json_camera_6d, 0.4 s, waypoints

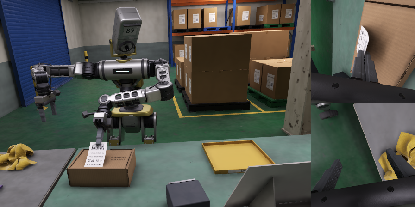R -566 67 1191, 5 95 30, -12 31 -94, 88. L -245 170 966, -3 85 -53, 10 53 84, 0. Base. Camera 587, -5 -95 -30
{"right": {"position": [-0.566, 0.067, 1.191], "rotation": [0.992, -0.012, -0.129, -0.119, 0.306, -0.944], "gripper": 0.088}, "left": {"position": [-0.245, 0.170, 0.966], "rotation": [-0.995, 0.028, 0.096, 0.096, 0.534, 0.840], "gripper": 0.000}, "base": [0.000, 0.000, 0.000]}

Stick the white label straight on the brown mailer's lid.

{"right": {"position": [-0.566, 0.067, 1.191], "rotation": [0.992, -0.012, -0.129, -0.119, 0.306, -0.945], "gripper": 0.088}, "left": {"position": [-0.241, 0.202, 0.991], "rotation": [-0.995, 0.028, 0.095, 0.095, 0.533, 0.841], "gripper": 0.000}, "base": [0.000, 0.000, 0.000]}
